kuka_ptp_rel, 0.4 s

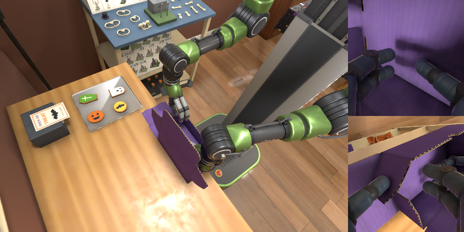R joints -1 -11 101 2 -89 -83, 393 -117 848, 7 67 -74, 7 73 67, 40, tips 0 -29 146, 12 28 147, -12 28 146. L joints -22 1 83 -7 -84 -62, 454 10 808, 10 -55 -83, -4 83 -56, 24, tips 0 20 145, 12 -21 147, -12 -21 147. Torso joints 734. Base. Camera 680 145 1486, -36 -37 -86, -82 56 11

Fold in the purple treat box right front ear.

R: PTP_REL {A1 -10.40, A2 2.83, A3 -2.55, A4 -0.45, A5 -0.48, A6 -5.71}
R: GRIP(40.0)
L: PTP_REL {A1 -0.03, A2 -0.03, A3 0.06, A4 -0.01, A5 -0.02, A6 0.02}
L: GRIP(58.8)
